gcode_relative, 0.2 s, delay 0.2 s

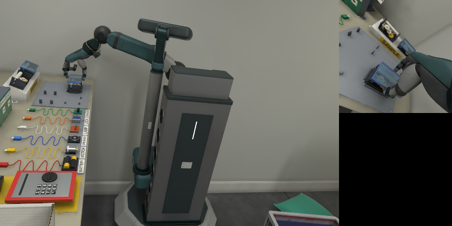R 156 508 844, 8 1 -100, 10 100 1, 39, tips 15 6 124, 15 76 125, 6 44 69. Base. Camera -1112 365 1290, 88 -23 -41, -18 -97 16

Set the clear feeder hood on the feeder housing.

G91 G1 X-2.9 Y0.1 Z-0.6 A-0.3 B-0.4 C0.8 S24.0
